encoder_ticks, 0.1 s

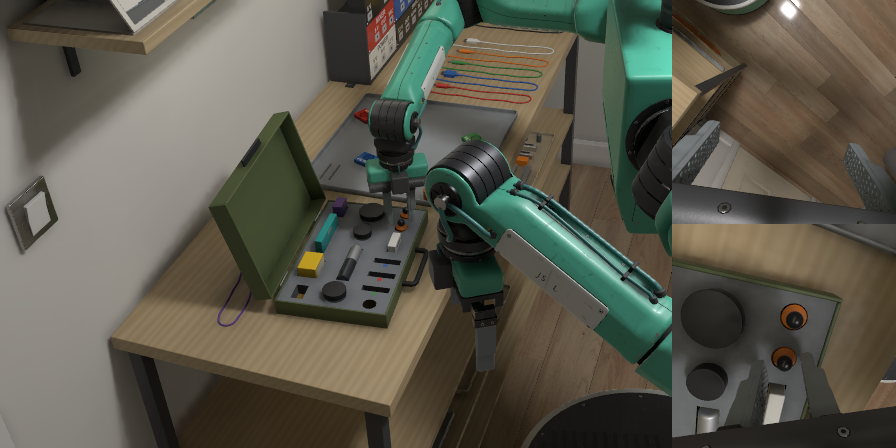R joints 82 36 -100 111 -101 78 152, 508 -120 61, 0 1 -100, -97 -24 0, 30. L joints 112 96 -83 125 106 -115 49, 342 491 343, -1 0 -100, -30 95 0, 110. Torso joints 659. Base. Camera 295 1333 1118, 19 -79 -59, -98 -16 -10
2978,2460,911,3308,893,2935,3779,30,3327,3144,1101,3471,3249,739,2609,110,659,0,0,2048

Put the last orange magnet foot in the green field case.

3007,2518,904,3351,914,2938,3750,32,3327,3144,1102,3473,3251,738,2611,110,659,0,0,2048
